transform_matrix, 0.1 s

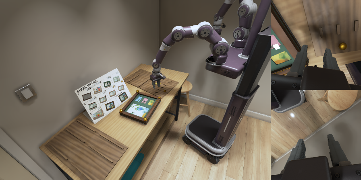R 314 -267 317, 1 0 -100, 98 -18 1, 50. L 398 451 101, 0 1 -100, -24 -97 -1, 37. Base. Camera -347 1212 870, 65 -46 -60, -63 -77 -9
right matrix: 0.179 0.984 0.007 0.314 0.984 -0.179 0.001 -0.267 0.003 0.007 -1.000 0.317; gripper: 0.050
left matrix: 0.971 -0.238 0.002 0.398 -0.238 -0.971 0.011 0.451 0.000 -0.011 -1.000 0.101; gripper: 0.037
base: 0.000 0.000 0.000

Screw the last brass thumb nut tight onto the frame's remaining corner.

right matrix: 0.179 0.984 0.008 0.314 0.984 -0.179 0.001 -0.268 0.002 0.007 -1.000 0.317
left matrix: 0.999 0.039 0.005 0.391 0.039 -0.999 0.005 0.417 0.005 -0.005 -1.000 0.101
